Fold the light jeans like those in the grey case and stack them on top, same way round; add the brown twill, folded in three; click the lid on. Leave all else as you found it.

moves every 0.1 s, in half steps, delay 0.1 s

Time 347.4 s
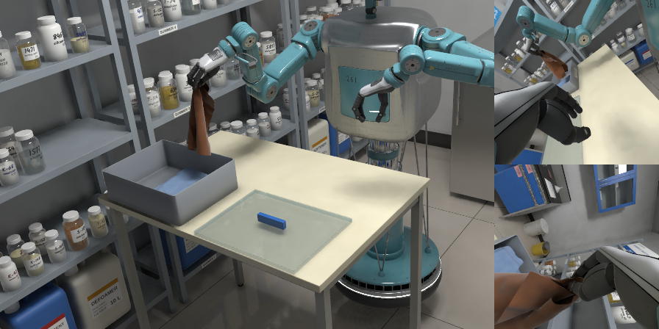C526 R443645697442579519438472427000t515544622i519555625m503552623e495669748 L576675662492600503594509466030t515476625i521431626m504431626e671647646

R492500498518498484500
R492500496518498484500
R492500496518500484500
R492500498516500486500
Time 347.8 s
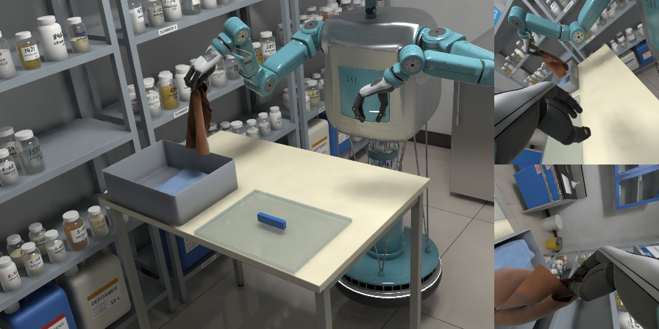C526 R442645696450581530436490424000t515544622i519555625m503553623e495661744 L576675662492600503594509466030t515476625i521431626m504431626e671647646

R492500498514500488500i501481491
R492502498512500488500
R494502498512500490500
R496500498510500492500m501493497
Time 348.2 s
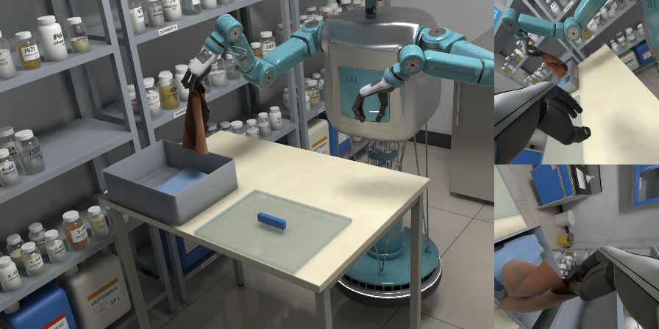C526 R440646696459582540436504424000t515544622i520555625m503553623e494654742 L576675662492600503594509466030t515476625i521431626m504431626e671647646

R498500498506500494500
R498500500504500496500
R498500500504500496500
R498500500
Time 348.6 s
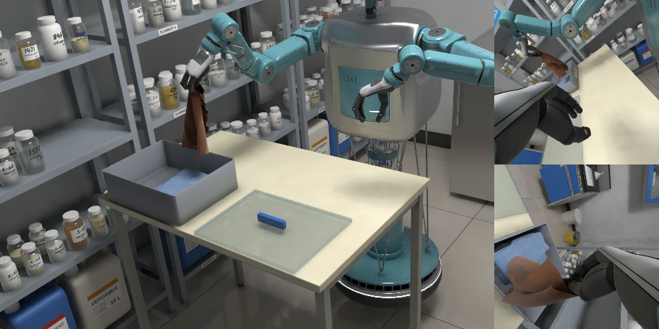C526 R440646696463581545436512424000t515544622i520555625m504553623e495649741 L576675662492600503594509466030t515476625i521431626m504431626e671647646

hold
hold
hold
hold
